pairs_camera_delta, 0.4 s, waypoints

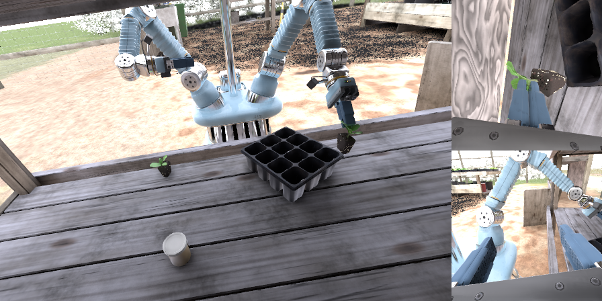R -138 -339 810, 97 -18 18, 24 42 -87, 94. L 360 -83 624, 7 95 -31, 4 30 95, 5. Camera 931, -12 -80 -59

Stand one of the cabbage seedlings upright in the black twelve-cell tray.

R: rotation rx=-0.1 ry=+0.0 rz=+0.0 | L: position x=-98 y=+36 z=-29 rotation rx=+3.2 ry=+23.5 rz=+17.5 grip=+1
